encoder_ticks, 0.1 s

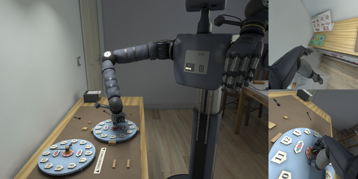R joints 79 52 -123 101 82 -88 -160, 360 -365 47, 5 -6 -100, -81 -59 0, 9, tips 17 29 107, 18 63 108, 6 43 69, -10 40 61, -21 40 55. L joints 89 63 -55 122 76 -99 52, 476 269 456, 0 0 -100, -100 0 0, 96, tips 15 12 123, 21 -106 124, 4 -106 125, -13 -107 122, -28 -104 102. Torso joints 806. Base. Camera 1042 403 607, -71 -64 -30, -66 75 -2
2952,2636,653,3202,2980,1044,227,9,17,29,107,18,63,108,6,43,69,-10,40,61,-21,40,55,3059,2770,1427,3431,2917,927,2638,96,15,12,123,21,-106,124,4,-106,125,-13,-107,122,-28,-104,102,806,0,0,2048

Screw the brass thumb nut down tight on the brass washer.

2916,2660,724,3111,3131,1058,358,0,18,35,104,19,56,106,6,43,66,-10,41,58,-21,40,53,3059,2770,1427,3431,2918,926,2639,96,15,12,123,21,-106,124,4,-106,125,-12,-107,122,-28,-104,102,806,0,0,2048
